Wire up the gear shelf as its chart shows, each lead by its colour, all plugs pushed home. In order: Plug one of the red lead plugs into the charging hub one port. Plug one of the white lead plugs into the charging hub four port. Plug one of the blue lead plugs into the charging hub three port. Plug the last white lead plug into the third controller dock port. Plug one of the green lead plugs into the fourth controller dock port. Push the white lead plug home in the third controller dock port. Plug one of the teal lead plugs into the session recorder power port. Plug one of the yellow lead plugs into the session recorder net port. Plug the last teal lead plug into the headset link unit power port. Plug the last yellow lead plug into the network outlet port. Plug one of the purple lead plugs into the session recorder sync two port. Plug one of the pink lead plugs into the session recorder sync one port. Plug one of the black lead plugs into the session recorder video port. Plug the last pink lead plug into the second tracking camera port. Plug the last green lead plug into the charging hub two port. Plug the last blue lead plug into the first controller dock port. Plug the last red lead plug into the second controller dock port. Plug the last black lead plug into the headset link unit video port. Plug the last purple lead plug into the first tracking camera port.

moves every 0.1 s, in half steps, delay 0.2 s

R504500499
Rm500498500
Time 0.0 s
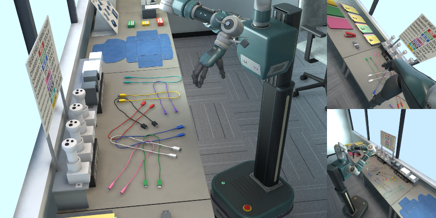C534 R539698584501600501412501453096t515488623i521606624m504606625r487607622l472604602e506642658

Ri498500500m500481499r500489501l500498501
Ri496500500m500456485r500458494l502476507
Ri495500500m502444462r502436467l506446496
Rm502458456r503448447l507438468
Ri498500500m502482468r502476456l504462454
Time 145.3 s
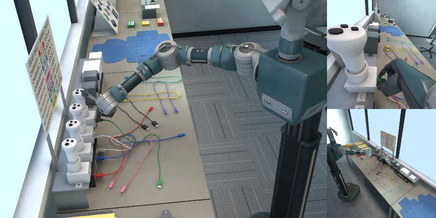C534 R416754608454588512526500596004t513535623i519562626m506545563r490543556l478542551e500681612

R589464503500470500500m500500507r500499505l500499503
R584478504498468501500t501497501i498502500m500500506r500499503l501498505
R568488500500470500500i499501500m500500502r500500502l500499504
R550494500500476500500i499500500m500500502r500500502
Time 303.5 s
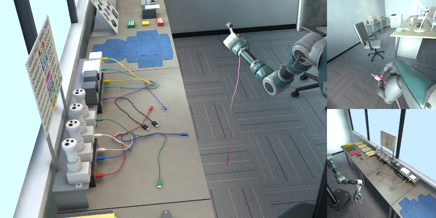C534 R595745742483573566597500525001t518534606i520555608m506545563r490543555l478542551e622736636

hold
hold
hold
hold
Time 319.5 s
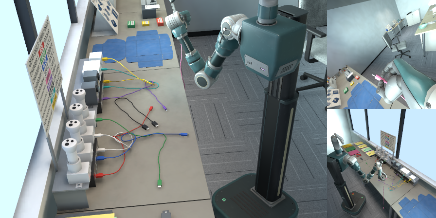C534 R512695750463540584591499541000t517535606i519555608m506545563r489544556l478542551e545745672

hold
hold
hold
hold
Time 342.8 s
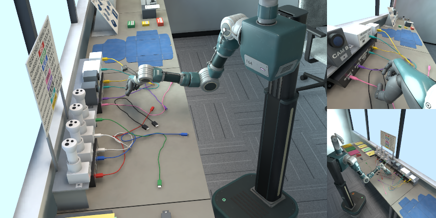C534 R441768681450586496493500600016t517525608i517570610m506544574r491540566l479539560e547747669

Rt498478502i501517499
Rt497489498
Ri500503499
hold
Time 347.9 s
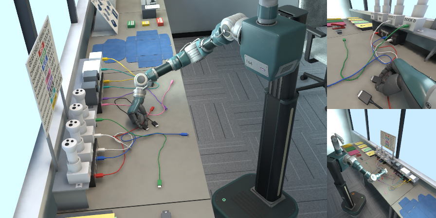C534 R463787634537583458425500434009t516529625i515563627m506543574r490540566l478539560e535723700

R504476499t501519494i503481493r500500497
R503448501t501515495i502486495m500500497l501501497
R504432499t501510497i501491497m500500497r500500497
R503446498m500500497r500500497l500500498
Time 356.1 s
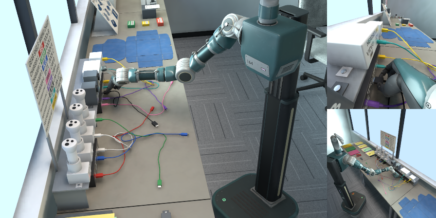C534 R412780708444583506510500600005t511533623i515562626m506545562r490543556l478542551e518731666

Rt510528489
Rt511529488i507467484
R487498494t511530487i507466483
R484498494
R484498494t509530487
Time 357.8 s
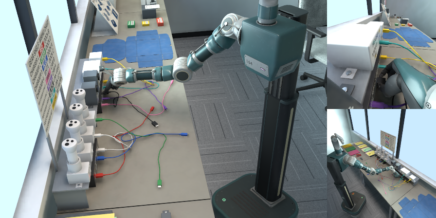C534 R409780708444582507512500599006t510533623i515563626m506545562r490543556l478542551e516730666

R536466500501498502500t500497500i500501499
R562458499501492502500t502495500i500503499m500499504r500499504l501498502
R583454495500488500500t504496501i500502499l500499503e590550534
R593460498500484500500t504497501m500499508r500498507l501498506
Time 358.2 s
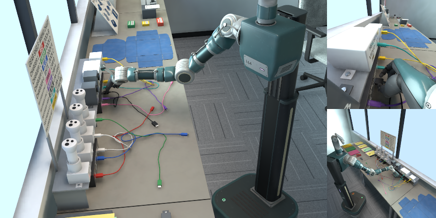C534 R412777707444582507511500599010t510531623i515565626m506545562r490543556l478542551e520733667

R594472507500480500500m500500505r500500504l500499504
R581486513500482500500t502499500r500501503
R557492513500486500500t501500500m500500502r500500502l500500502
R533496509500492500500m500500502
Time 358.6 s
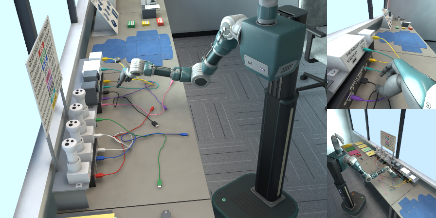C534 R431769708443582500500500600014t514526624i515568625m506543569r490541562l479540556e541743674

Rm500500502
R504498499m500500502r500499501l501500501
Rm500500502r500499501
Rm500500502
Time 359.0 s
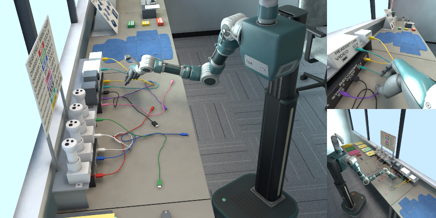C534 R439768710443582497493500600014t515526624i515568625m506543572r490541564l478540558e550745678

Rt501499501i500501501r500500501l500500501
Rt500491502i499511502
Rt500478502i499524501
Rt500468499i500532498
Rt501470497i501527497
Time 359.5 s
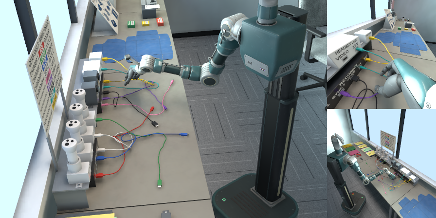C534 R439768710443582497494500600022t515522626i515574627m507543574r490541566l479540559e550745678

hold
Rt500492498
hold
hold
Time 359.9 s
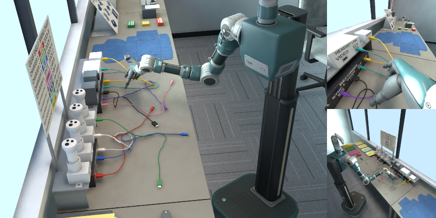C534 R439768710443582497494500600070t515489623i515605624m506543574r490541566l479540560e550745678

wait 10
R517492493499516498500t500507501i500497501
R532486486501534497500t500513501i500491501e489508469
R540484481499542496500t500515500i500488501
R543482481499546496500t500512495i500488498
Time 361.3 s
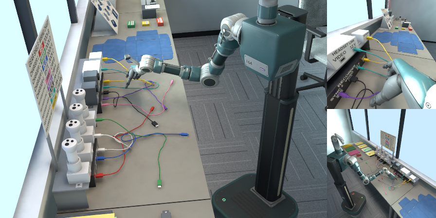C534 R441767709444583501502500600066t515492624i515603625m506543574r490541566l479540560e550745676

R543482481498548494500t500511489i500489491
R543484481498548494500t500511484i500488484
R538484484498544494500t501509487i501489485
R534486487499538496500t501511492i501490491
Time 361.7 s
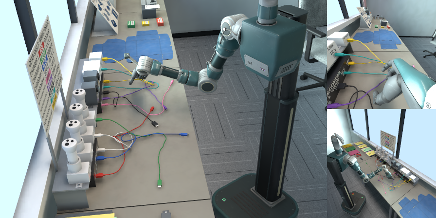C534 R450763706450585518534500594040t516510617i515585620m506543574r490541566l479540560e546747667

R528488488498532497500t501511497i501490497
R525490491498526497500i501494499
R514494496499516498500t500502500i501494500
R506498498t500499500
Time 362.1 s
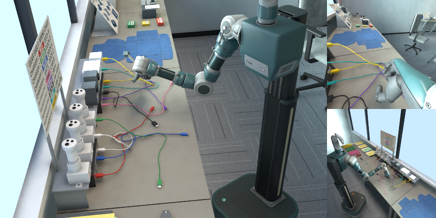C534 R457761704459586529558500582020t517523607i517571608m506543574r490541566l479540560e540747659

Rt500499500i500497500
Rt500502500
Rt500502500 B500501499
Rt500504498i501495498m500500499r500500499l500500499 B502503492
Rt500502500i500499500m500500501r500499500l500499500 B506506479
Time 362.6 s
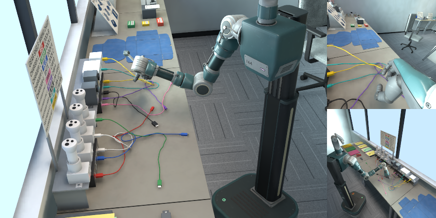C534 R458761704461587531562500579016t517524607i517567608m506543574r490541566l479540560e539747658

Rt501504499i501497499m499500500 B511510463
Rt501500501i500502501m500500501r500500501 B516514449
B519517438
B522519431
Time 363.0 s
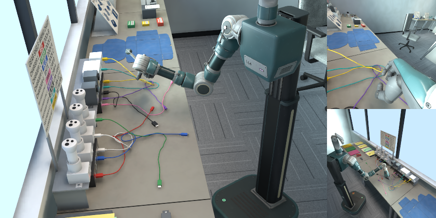C534 R462761709463587533566500575012t517527606i518565607m506543574r490540566l478539559e541747659

B522520428
B522519428
B521518431
B519516438
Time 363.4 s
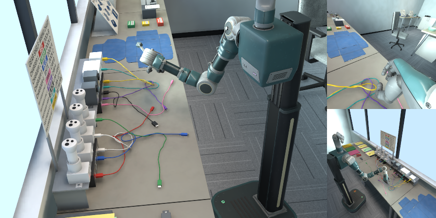C534 R479761724470587540579500561013t518527607i518566608m506543574r490540566l478539560e546747660

R502498499 B516514448
B512511461
B507507476
hold
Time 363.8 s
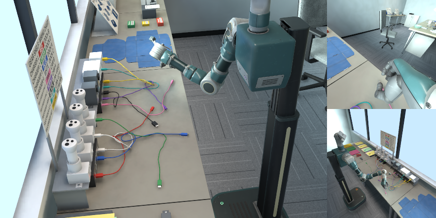C534 R498761736478587545589500545013t518527607i518566608m507543574r490540566l478539560e551746660

hold
R502500499500502500500 B500500500
R500512493499516498500e462494480
R496524486497534499500e427486462
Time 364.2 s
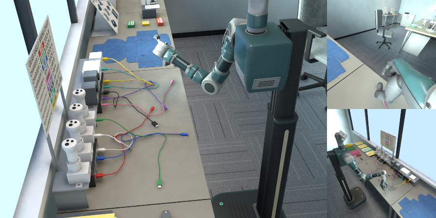C534 R502761738480587545591500541013t518527607i518566608m507543574r490540566l478539560e553746660

R489536481494548499500e401470456
R489542481493554500500e400456476
R488542482493558500500e407446495
R492540484493558500500e412436508
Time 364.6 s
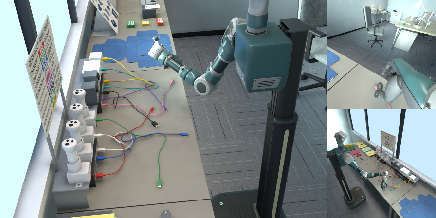C534 R502766737491588547598500520013t518527607i518566608m507543574r490540566l478539560e540743653

R493544486494548499500e425436514
R494552487496536501500e448446523
R497548492498520501500e475468524
R501534497
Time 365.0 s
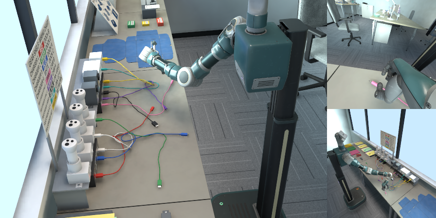C534 R500775734509590542598500480013t518527607i518566608m507543574r490540566l478539560e521731653

R503518498500502500500
R503508498
R502502499
hold
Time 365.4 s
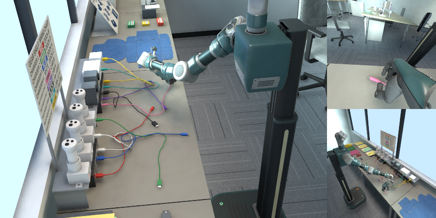C534 R500784733513590541596499471013t518527607i518566608m507543574r490540566l478539560e518727656

hold
hold
R510506508501498502500
R515518519500496500500
R515526519
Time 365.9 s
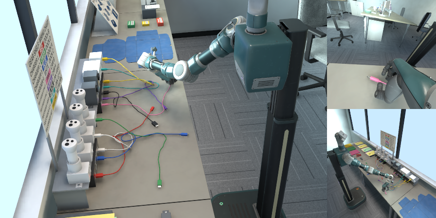C534 R499784733513590541596499470013t518527607i518566608m507543574r490540566l478539560e518727656

R508528512
R505522504
R503514501
R503506498
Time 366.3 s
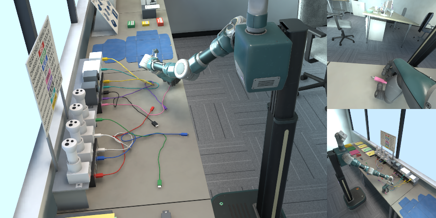C534 R502790737513591541596499472013t518527607i518566608m507543574r490540566l478539560e520727661

hold
Rt499500500i499501500
hold
Rt499503500i500497500
R503502498t500505500i501495500
hold
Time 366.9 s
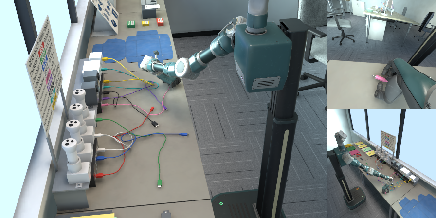C534 R502791737512590541596500472013t518527606i517566607m507543574r490540566l478539560e520727662

Ri501495500
Ri500496501
Rt499502501i500496501
Rt499502501i500496501
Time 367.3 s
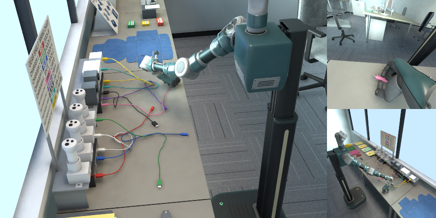C534 R502791737512590541596499472005t518532606i519560607m507543574r490540566l478539560e520727662

R501502497t499503500i500495500
R501500497t500499500i500499500
R502490496t500506497i501494496m500500498r500500498l501501499
R502476496t501513493i502488492m500500497r500500497l501500497
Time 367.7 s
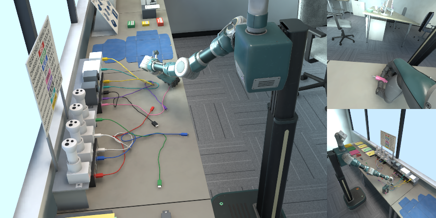C534 R502791737513590541596499472002t518533607i518557608m507543574r490540566l478539560e520726663

R503448498t502516492i503486491m500500497
R503430498t501510495i500491495m500500497r500500497l501500497
R502446496t502506496i496495497m500500497r500500497l501501497
R503474498t503508496i500493496m500500497r500500497
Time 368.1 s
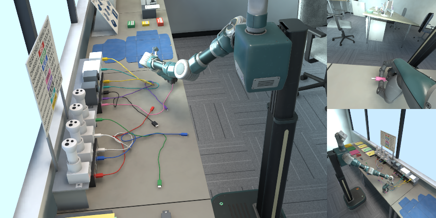C534 R502784737512591541596499472000t516535606i522555607m507543571r490540564l479539557e520727660

Rt502508496i501494496m500500497r500500497l500500498
R502496499t501506497i501494497m500500497r500500497l500500498
Rm500500497l500500498
Rm500500497r500501497l500501498
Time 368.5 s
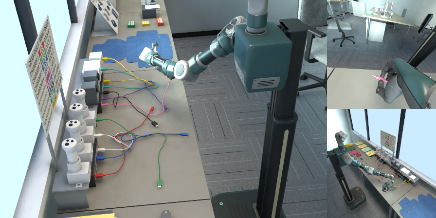C534 R502779737512591541596499472000t518535606i519556607m507543568r490540560l479540554e519728658

R503498498
R503494498503498501500t501508496i501492496m500501498
R503468501507494500500
R501438504513486498500r499501499l500501499
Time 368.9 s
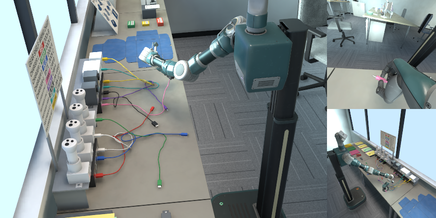C534 R502779737512590541596499472000t518535606i519556607m507544564r490541557l479540552e519727658

R502412506519480497500
R500398507523478494500t502509496i502491496m500501499r499502499
R500388507526476495500t501511494i502489494e507514474
R498386508525476498500t502513493i503488493
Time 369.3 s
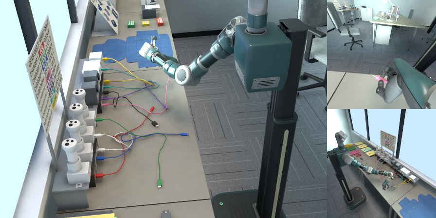C534 R501764739508585552599500483000t518535606i519556608m507544563r490542556l478541551e521731652

R500386507523476499500t502515492i502486491
R499386510522474500500t502517491i501485490
R498386508522474500500t502518490i504484489
R498386508520474501500
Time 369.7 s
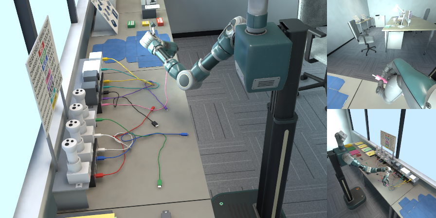C534 R500740741499575566600500502000t518535606i519555608m507545562r490543556l478541551e522734647

R497386507518474502500t502516491i503485490
R494390506518472502500t502514492i503486491
R489398505517464503500t502515492
R482416502515458504500t502517490i504484489
